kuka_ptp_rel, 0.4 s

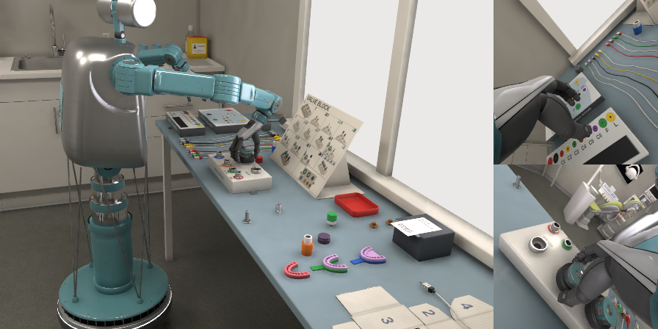R joints 95 27 -107 66 112 -104 -153, 477 -247 76, 0 1 -100, -98 -18 0, 65, tips 15 7 124, 24 86 125, 7 87 125. L joints 46 73 -37 132 52 -78 52, 451 309 165, 0 0 -100, -100 0 0, 54, tips 15 -12 124, 24 -81 125, 6 -81 125. Torso joints 285. Base. Camera -185 -1861 716, 36 86 -36, 93 -37 3

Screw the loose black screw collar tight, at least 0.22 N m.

R: GRIP(56.5)
R: SET_thumb({thumb_x 0.2, thumb_y 4.9, thumb_z 0.0})
R: SET_index({index_x 0.4, index_y -4.6, index_z 0.0})
R: SET_middle({middle_x 0.0, middle_y -5.0, middle_z 0.0})
L: PTP_REL {A1 0.02, A2 -0.03, A3 -0.01, A4 0.02, A5 -0.02, A6 -0.06, A7 0.01}
L: GRIP(53.9)
